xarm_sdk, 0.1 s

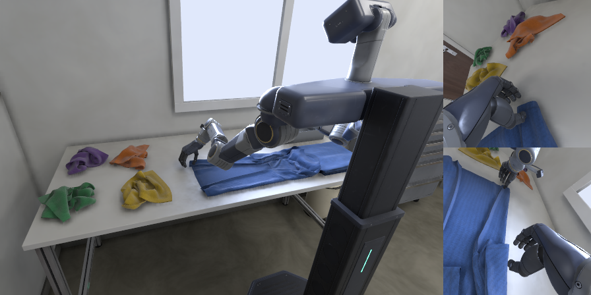R 595 -39 887, 0 1 -100, 48 88 1, 35, tips 15 22 124, 21 72 126, 4 72 125, -12 73 122, -28 75 110. L 614 354 822, 0 3 -100, -8 -100 -3, 32, tips 15 -23 124, 21 -70 125, 4 -71 125, -12 -71 121, -27 -73 109. Base. Camera -480 598 1491, 83 -32 -46, -34 -94 4
right.set_servo_cartesian([595.4, -38.7, 887.0, 179.4, -0.6, 151.3])
right.set_gripper_position(308)
right.move_thumb(15.0, 21.9, 124.5)
right.move_index(21.1, 71.7, 125.6)
right.move_middle(3.9, 71.7, 125.5)
right.move_ring(-12.3, 72.7, 121.8)
right.move_little(-27.6, 74.9, 109.5)
left.set_servo_cartesian([614.4, 354.4, 822.2, -178.4, 0.2, -4.4])
left.set_gripper_position(284)
left.move_thumb(15.1, -23.4, 124.3)
left.move_index(21.4, -70.4, 125.2)
left.move_middle(3.9, -70.7, 125.0)
left.move_ring(-12.5, -70.7, 121.4)
left.move_little(-27.4, -72.8, 109.1)
base.move(0.0, 0.0, 0.0)

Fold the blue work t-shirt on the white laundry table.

right.set_servo_cartesian([603.7, -22.9, 877.6, 181.0, -0.4, 148.5])
right.set_gripper_position(307)
right.move_thumb(15.2, 22.1, 124.6)
right.move_index(21.1, 71.5, 125.5)
right.move_middle(4.0, 71.5, 125.5)
right.move_ring(-12.4, 72.6, 121.9)
right.move_little(-27.6, 74.7, 109.5)
left.set_servo_cartesian([614.4, 354.7, 822.1, -178.4, 0.2, -4.4])
left.move_thumb(14.9, -22.6, 123.9)
left.move_index(21.2, -70.5, 124.8)
left.move_middle(3.9, -71.1, 125.3)
left.move_ring(-12.5, -70.3, 121.5)
left.move_little(-27.9, -72.8, 108.7)
base.move(0.1, -0.1, 0.0)
